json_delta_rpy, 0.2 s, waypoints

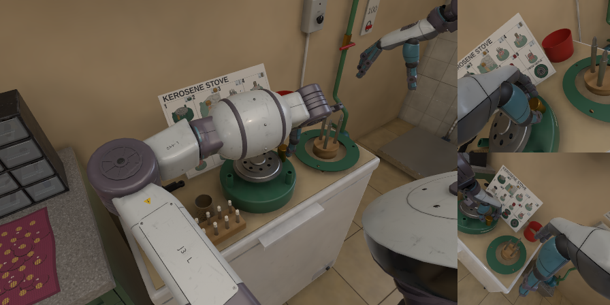R 594 -438 323, -1 0 -100, 94 34 -1, 119, tips 21 -14 152, 30 130 154, 6 130 155. L 678 -149 130, -1 -1 -100, -100 3 1, 39, tips 21 -28 153, 34 -88 155, 9 -87 155. Camera 143 308 720, 68 -33 -66, -48 -88 -5

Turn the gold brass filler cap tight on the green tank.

{"right": {"position": {"x": 0.1, "y": 0.1, "z": -0.1}, "rotation": {"roll": 0.2, "pitch": 0.0, "yaw": -0.5}, "thumb": {"thumb_x": -0.1, "thumb_y": 0.1, "thumb_z": 0.0}, "index": {"index_x": 0.0, "index_y": -0.1, "index_z": 0.0}}, "left": {"position": {"x": 0.2, "y": -0.7, "z": -0.2}, "rotation": {"roll": 0.9, "pitch": -0.5, "yaw": 48.4}, "thumb": {"thumb_x": -0.2, "thumb_y": -0.2, "thumb_z": 0.0}, "index": {"index_x": 0.0, "index_y": -0.1, "index_z": 0.0}, "middle": {"middle_x": 0.0, "middle_y": 0.1, "middle_z": 0.0}}}
